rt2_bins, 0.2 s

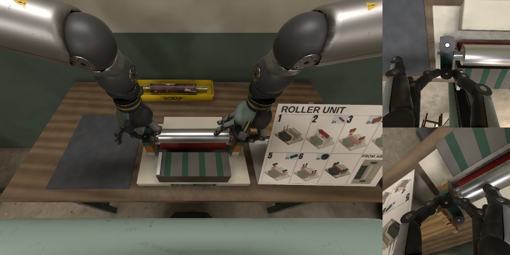R 388 -162 132, -1 0 -100, 46 89 0, 21, tips 0 -20 144, 23 78 145, 0 18 146, -23 84 143. L 389 148 134, 0 0 -100, -6 -100 0, 20, tips 0 21 144, 23 -88 141, 0 -17 146, -23 -77 145. Base. Head 0 55. Camera 126 0 559, 57 0 -82, 0 -100 0

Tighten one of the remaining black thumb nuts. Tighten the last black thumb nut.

0 128 128 128 128 128 128 244 128 128 128 128 128 128 128 128 128 128 128 128 128 128 128 128 128 107 245 128 128 128 128 128 128 128 128 128 128 128 128 128 128 128 128 128
